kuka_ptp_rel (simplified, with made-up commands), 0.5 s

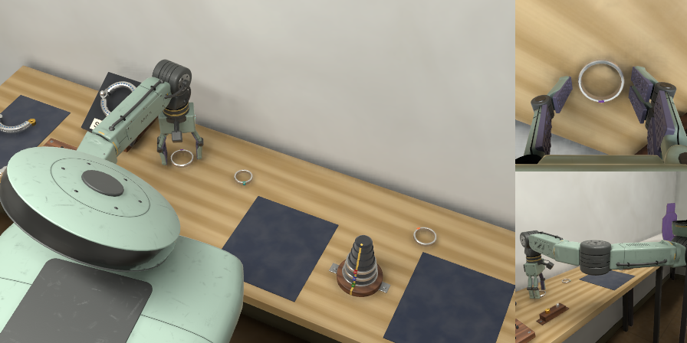R joints -54 94 87 68 -92 -94 -37, 823 212 841, 0 0 -100, -38 93 0, 74. Torso joints 617. Base. Camera -472 -446 2246, 66 23 -72, 31 -95 -2

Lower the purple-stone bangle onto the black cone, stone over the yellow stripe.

GRIP(28.0)
